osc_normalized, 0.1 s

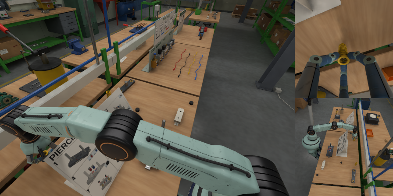R 730 106 99, 18 2 -98, 77 62 15, 24, tips 0 -21 146, 17 9 146, -17 9 146. Base. Camera 219 221 704, 25 -71 -66, -93 -37 4

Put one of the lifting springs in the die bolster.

[-0.004, -0.002, 0.141, 0.000, 0.000, 0.000, 0.87, 0.000, 0.000, 0.000, 0.000, 0.000, 0.000, 0.000, 0.000, 0.000, 0.000, 0.000, 0.000]
